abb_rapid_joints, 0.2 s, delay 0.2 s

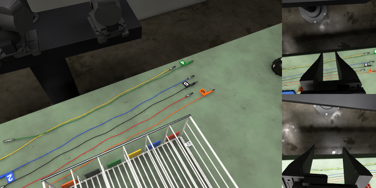R joints 50 23 81 72 89 50, 268 1 109, 4 6 -100, 1 100 6, 75. L joints 9 9 88 84 90 13, 317 247 155, -3 1 -100, -5 100 1, 33. Camera 836 151 607, -50 22 -84, 37 93 2
T_ROB_R: MoveAbsJ [49.8,22.8,80.8,72.3,89.3,50.4], vmax, fine, tool0;
T_ROB_R: g_MoveTo 75.0;
T_ROB_L: MoveAbsJ [9.5,9.3,88.3,84.3,90.0,12.5], vmax, fine, tool0;
T_ROB_L: g_MoveTo 33.1;

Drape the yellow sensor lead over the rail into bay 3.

T_ROB_L: MoveAbsJ [-0.2,12.3,88.4,79.2,94.4,25.9], vmax, fine, tool0;
T_ROB_L: g_MoveTo 15.1;
